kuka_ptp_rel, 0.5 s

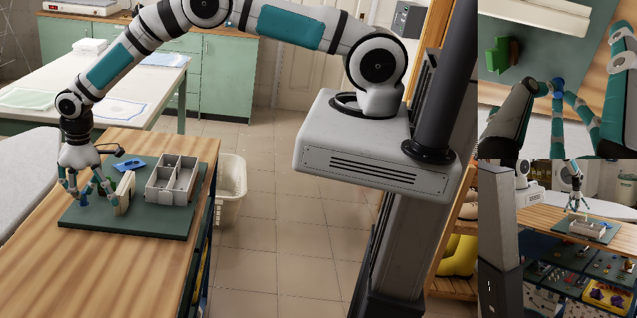R joints -9 71 64 0 44 -55, 713 110 960, 0 0 -100, 43 90 0, 14, tips 0 -14 146, 101 -32 139, 10 13 146, -9 12 146, -101 -33 139. Torso joints 930. Camera 79 922 1582, 23 -86 -45, -95 -30 9

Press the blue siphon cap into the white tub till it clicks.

PTP_REL {A1 7.30, A2 -12.39, A3 15.04, A4 0.03, A5 -2.50, A6 -23.22}
GRIP(0.4)
SET_thumb({thumb_x 0.0, thumb_y 1.4, thumb_z -0.2})
SET_index({index_x -7.2, index_y 1.6, index_z 3.7})
SET_middle({middle_x -1.2, middle_y -1.6, middle_z -1.0})
SET_ring({ring_x 0.3, ring_y -1.3, ring_z -0.3})
SET_little({little_x 6.8, little_y 1.9, little_z 3.6})
